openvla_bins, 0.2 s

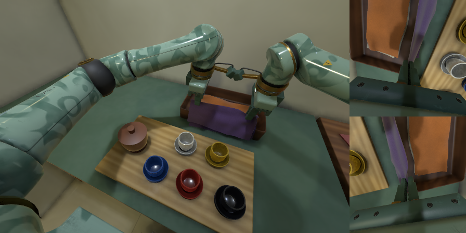R 257 -5 462, 4 60 80, 36 -76 54, 5. L 87 -58 506, 5 59 80, -37 76 -54, 2. Base. Head 22 47. Camera 446, 0 -68 -73

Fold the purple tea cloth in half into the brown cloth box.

133 123 141 131 129 127 10 133 124 141 132 129 127 2 128 128 128 128 128
